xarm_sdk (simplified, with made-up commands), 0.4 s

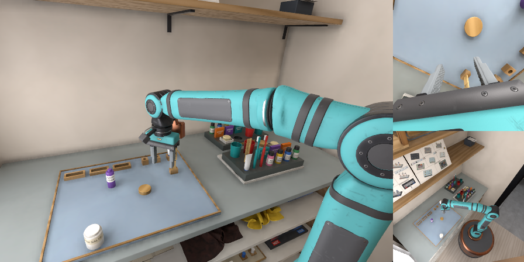R 540 220 124, 0 -1 -100, 71 71 -1, 61. Camera -88 405 557, 81 -41 -42, -43 -90 5
arm.set_servo_cartesian([540.3, 219.8, 124.1, -179.5, 0.3, 135.0])
arm.set_gripper_position(469)

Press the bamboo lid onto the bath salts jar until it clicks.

arm.set_servo_cartesian([538.4, 291.7, 79.2, -179.7, -0.1, 135.0])
